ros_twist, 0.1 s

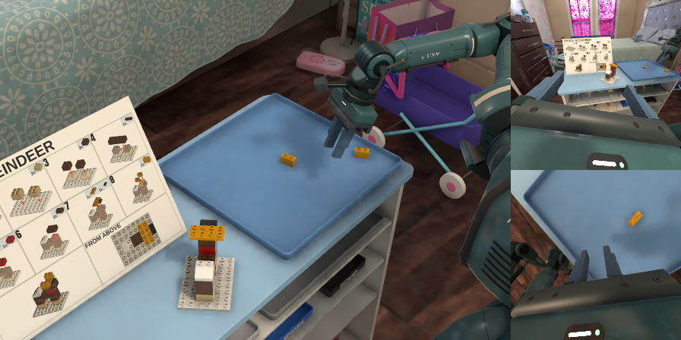R 317 -422 117, 30 13 -95, 38 -93 -1, 27. L 361 292 266, 62 -78 -7, -77 -59 -24, 110. Base. Camera 482 741 1039, 0 -76 -65, -100 -1 2

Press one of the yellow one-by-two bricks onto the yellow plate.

right_twist: {linear: {x: -0.164, y: -0.163, z: -0.030}, angular: {x: 0.02, y: 0.01, z: -0.71}}
right_gripper: {position: 0.027}
left_twist: {linear: {x: 0.000, y: 0.000, z: 0.000}, angular: {x: 0.00, y: 0.00, z: 0.00}}
left_gripper: {position: 0.110}
cmd_vel: {linear: {x: 0.000, y: 0.000}, angular: {z: 0.00}}
